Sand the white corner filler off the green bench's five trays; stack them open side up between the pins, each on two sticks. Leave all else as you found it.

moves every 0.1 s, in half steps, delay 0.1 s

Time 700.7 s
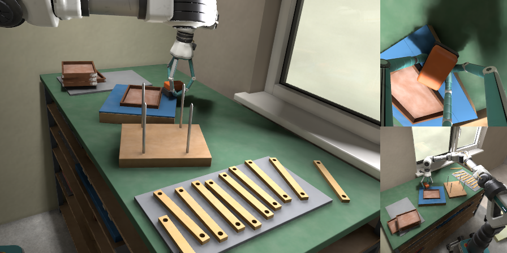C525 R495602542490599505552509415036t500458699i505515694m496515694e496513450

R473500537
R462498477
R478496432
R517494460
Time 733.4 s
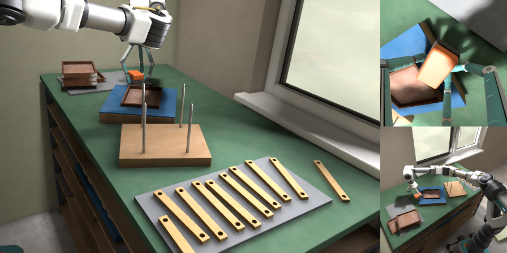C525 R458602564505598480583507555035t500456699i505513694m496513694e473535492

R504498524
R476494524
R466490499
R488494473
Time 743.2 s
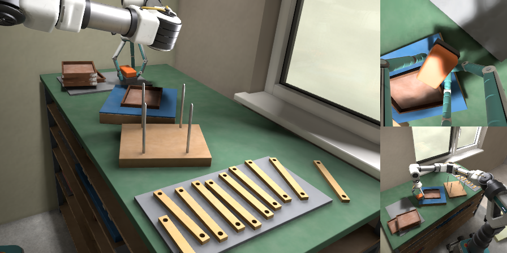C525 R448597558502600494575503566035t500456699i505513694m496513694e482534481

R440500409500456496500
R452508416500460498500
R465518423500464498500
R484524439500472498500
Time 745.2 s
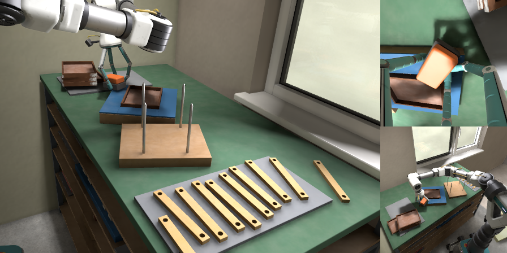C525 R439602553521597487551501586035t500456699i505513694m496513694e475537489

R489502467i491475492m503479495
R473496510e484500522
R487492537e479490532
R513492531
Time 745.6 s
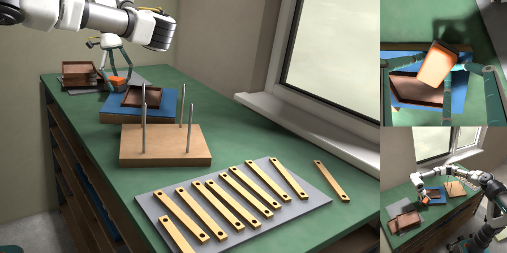C525 R440602549522597488551499586034t500455699i507512694m497512694e477536487

R525496484
R515502446
R489502467i489477491m501480496
R473496510
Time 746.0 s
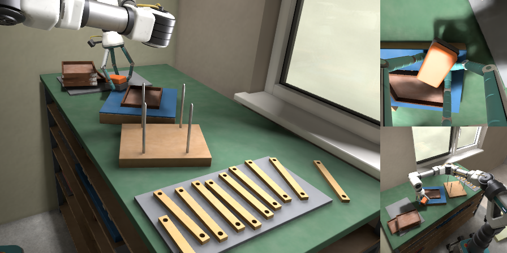C525 R441602550522597488551500586034t500455699i508511694m499512694e478533486

R485492537
R511492531
R524498482
R517502446
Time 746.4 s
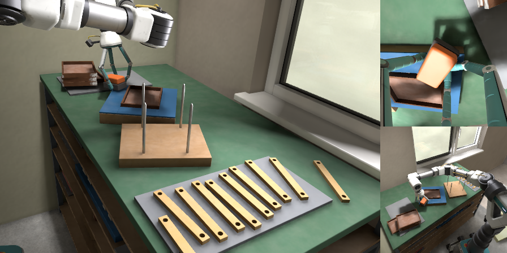C525 R440602553522597487551500586034t500455699i507512694m497512694e475534489

R489500467
R475496512t501536492i487478491m500480496
R485492537
R507494532
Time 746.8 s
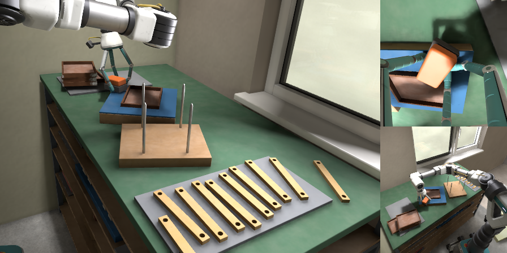C525 R440602549522597488551499586034t500455699i506512694m497512694e478534486

R521498490
R516502458
R492500475
R474496506i486484492m513483491
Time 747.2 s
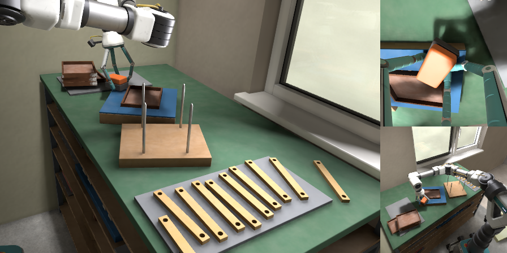C525 R441602551521597488551500586034t500455699i506512694m497512694e477533487

R486492527
R508492523
R523498486i487481492m513481491
R516502458
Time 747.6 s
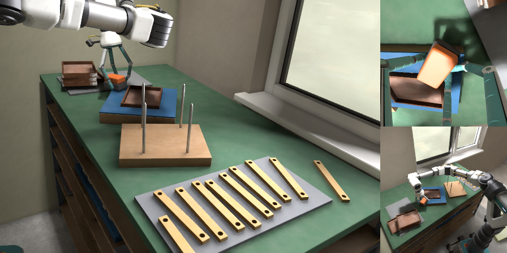C525 R440602553522597487551500586035t500457698i506513694m497513694e475534489

R492502473i486482491m511482492
R474496506i483483491m508482494
R484492528
R506492526i485482491m510481492
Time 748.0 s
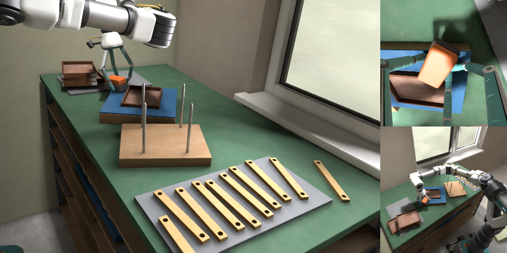C525 R441602550522597488551500586035t500457698i507513694m498514693e477534487

R521498488
R518502458
R492500473
R474496506i483482491m508480494
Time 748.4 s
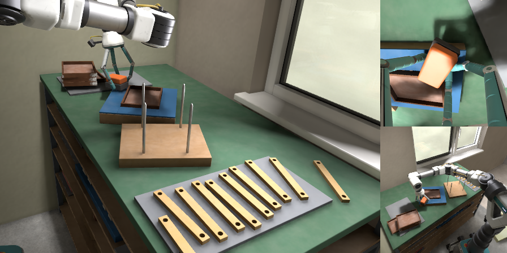C525 R441602551522597488551500586035t500457698i507513694m499514693e477533487

R486492527
R506494526
R521498488i486481491m511480492
R516502458
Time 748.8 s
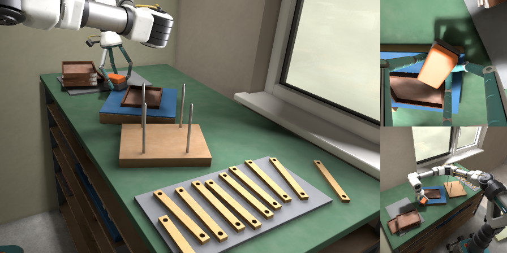C525 R440602553522597487551500586035t500457698i506514694m498514693e476534489

R492500473
R474496506i483482491m508480493
R484492528
R506492526
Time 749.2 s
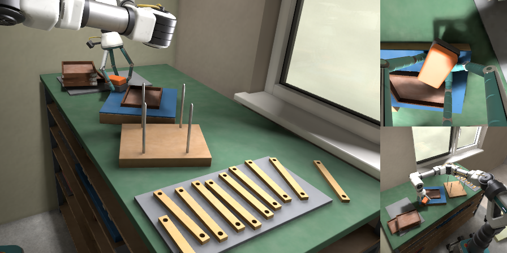C525 R441602550522597488551500586035t500457698i506514694m498514693e477534487

R523498488
R518502458
R492500473
R474496506
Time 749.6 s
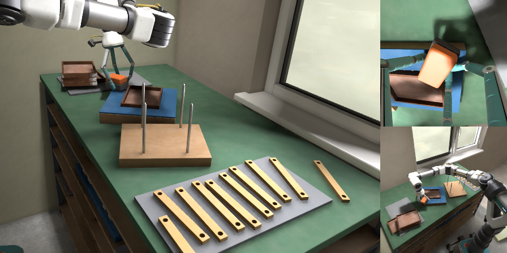C525 R441602551521597488551500586035t500457698i507513694m499514693e477533487

R484492528
R506494526
R521500488
R518502458
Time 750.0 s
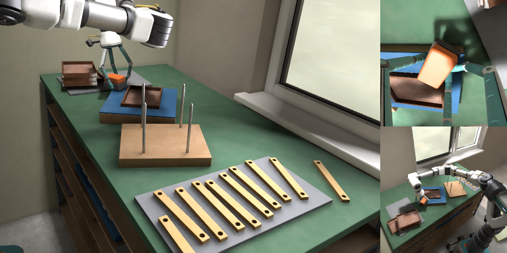C525 R440602553522597487551500586035t500457698i506514694m498514693e476534489

R492500475
R474496506
R486492527
R506492524
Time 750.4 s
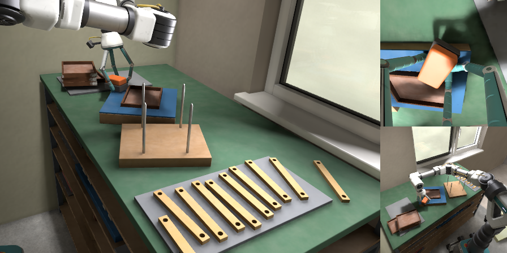C525 R440602550522597488551500586035t500457698i506514694m498514693e477534487

R521498490
R516502458
R490502457
R471498466500500500500
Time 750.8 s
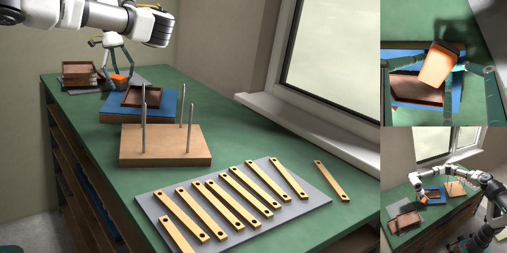C525 R441602551522597488551500586035t500457698i507513694m499514693e477534487

R468494461505494508500
R479492446508490517500
R497490426512486525500
R507488421512486527500
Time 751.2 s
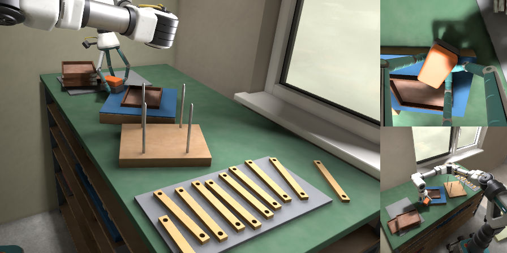C525 R438603545519598490549500587035t500457698i506514694m497514693e481533482

R505490441508490519500
hold
R497496490500498504500
hold
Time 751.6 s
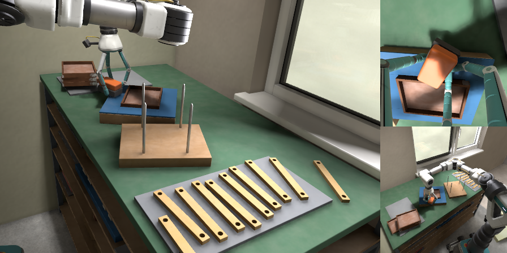C525 R438601535508600496543500590035t500457698i506514694m497514693e489527469

hold
hold
R495498533495508488500
R492500569488516479500
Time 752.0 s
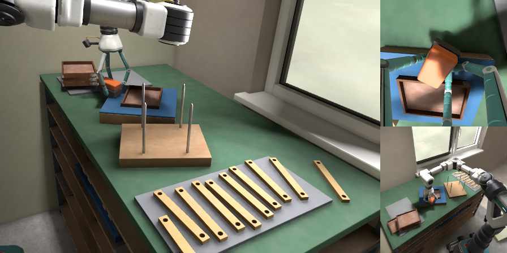C525 R438602535507600496543500590035t500457698i506514694m497514693e489527469

R487502600483522469500
R489502603483522467500e405532629
R509496578490516473500e434502588
R532494541e475486536
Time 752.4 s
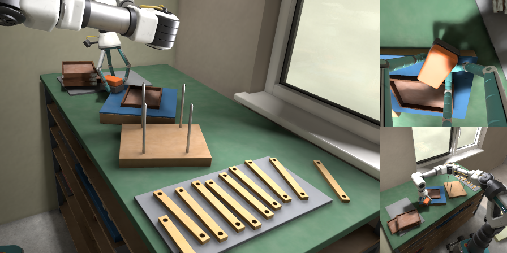C525 R438602548519597487552501585035t500457698i505514694m497514693e478534486

R535498485e515484487
R519504448
R491502469m508480494
R475496510
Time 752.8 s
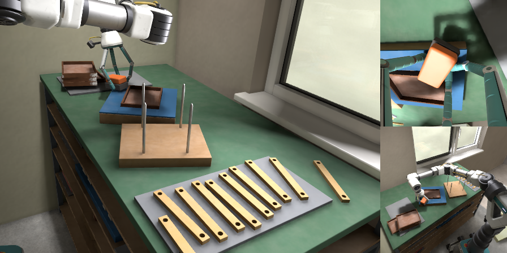C525 R441602550525595484555499583035t500457698i507513694m499513693e476532489

R487492537
R511492529
R524498482
R515502446
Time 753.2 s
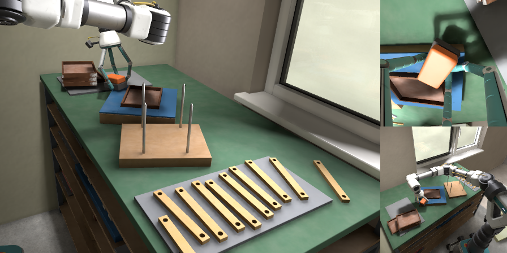C525 R440602553526595484555499583035t500457698i506514694m497514693e474533492

R489502467
R473496510
R487492537
R511492531i486481491m510479493
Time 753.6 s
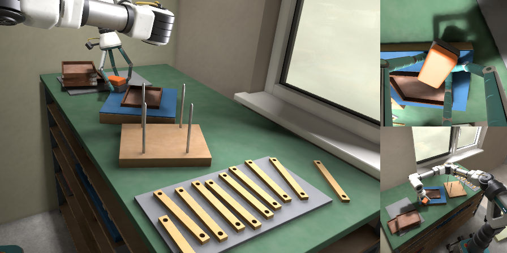C525 R441602549526595485555499583035t500457698i506514694m497514694e476532489

R525498484
R517502446
R491502467i484482490m507479493
R475496510
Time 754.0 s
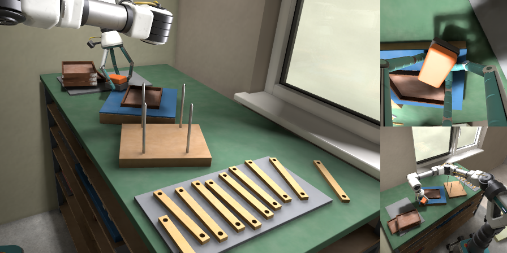C525 R442602550525596485555499584035t500457698i508513694m500513693e476532489

R487492537
R507492532
R521498490
R517502460
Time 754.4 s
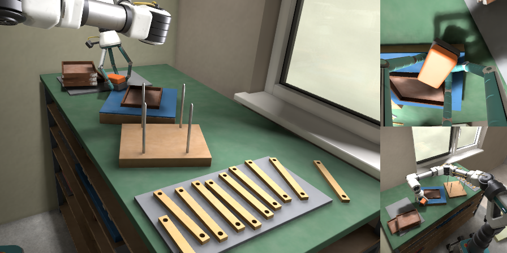C525 R440602553526595484555499583035t500457698i506514694m497514693e474533491

R492500475
R476496506
R486492525
R508494523
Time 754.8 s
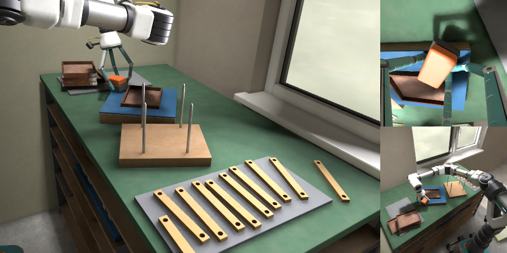C525 R441602550526595484555499583035t500457698i506514693m497514693e475532490

R523500488
R516504458
R492500473
R476494504i483483491m506479495
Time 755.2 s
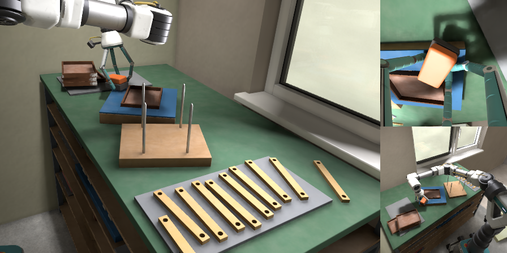C525 R442602551525596485555499584035t500457698i507513694m499513693e476532490

R486492527
R508492525i486482492m509478493
R521498488
R516502458
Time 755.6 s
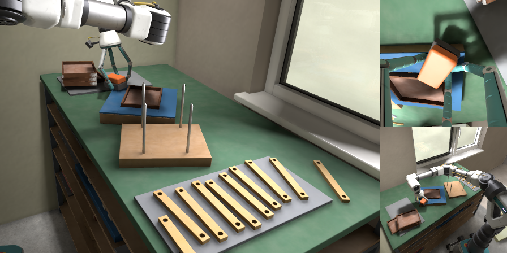C525 R440602553526595484555499583035t500457698i505514694m497514694e474533491

R492500473
R476496506i484483491m507479494
R486492527
R508494523
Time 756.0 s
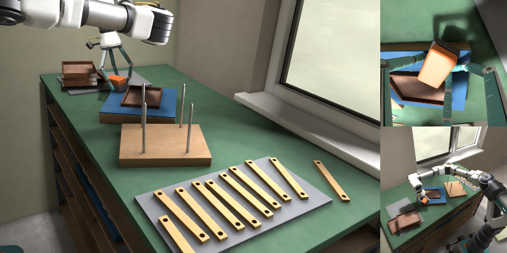C525 R441602550526595484555499583035t500457698i506513694m497514694e475533490

R523498488m509478492
R518502458
R492500475
R476496506m507479494
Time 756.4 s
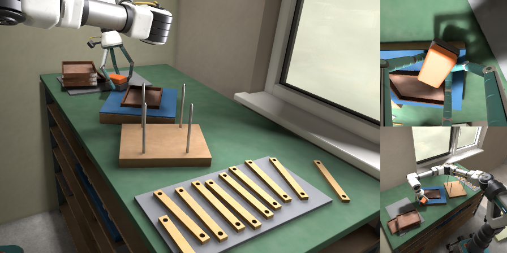C525 R442602551525596485555499584035t500457698i507513694m499513693e476532490

R486492527
R508492523
R521498486m510478492
R516504458
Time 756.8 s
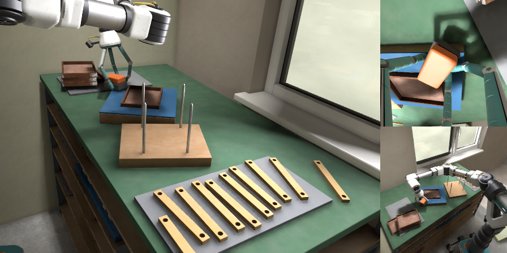C525 R440602553526595484555499583035t500457698i505514694m497514694e474533492

R492502473m508478493
R476496506
R488492527
R508492523
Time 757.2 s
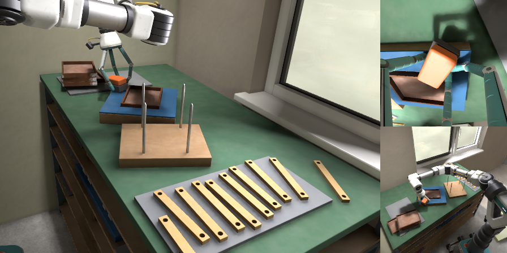C525 R441603550526595484555499583035t500457698i505514694m497514694e475533490

R523498488
R516504456
R490502455
R471498462500500502500m506479494
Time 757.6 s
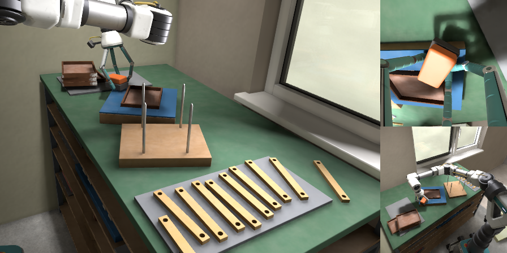C525 R442602551525596485555499584035t500457698i507513694m499513693e476532489

R470492455505492512500
R482490433510484523500i486482492m509478493
R499488422515478531500
R506488429515478533500
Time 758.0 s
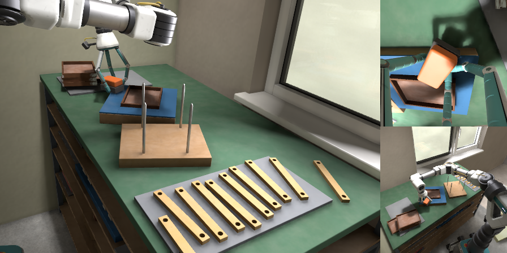C525 R438602544521597488552500585035t500457698i505514694m497514694e480532484

R502490456512484523500
R498494478505492514500
hold
hold
